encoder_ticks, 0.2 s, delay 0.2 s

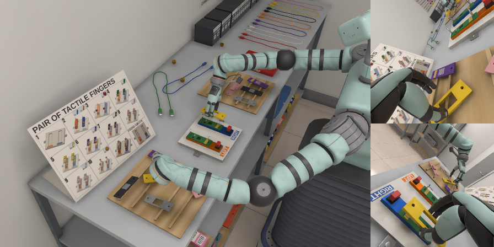R joints 86 12 -51 54 112 -83 -15, 552 122 930, -3 0 -100, 1 100 0, 29, tips 13 19 104, 17 60 105, 3 60 105. L joints 44 64 -11 56 123 -82 -44, 593 487 905, 21 -5 -98, -65 74 -17, 41, tips 13 -13 105, 18 -66 105, 4 -66 105. Torso joints 215. Base. Camera 137 1113 1847, 36 -64 -68, -87 -49 1
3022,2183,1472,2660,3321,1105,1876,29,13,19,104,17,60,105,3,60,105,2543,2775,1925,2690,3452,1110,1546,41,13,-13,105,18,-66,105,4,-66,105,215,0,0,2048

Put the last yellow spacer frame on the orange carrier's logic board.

3038,2148,1477,2605,3318,1111,1844,15,14,35,100,17,50,103,3,56,104,2544,2775,1924,2691,3452,1110,1546,41,13,-13,105,18,-66,105,4,-66,105,215,0,0,2048
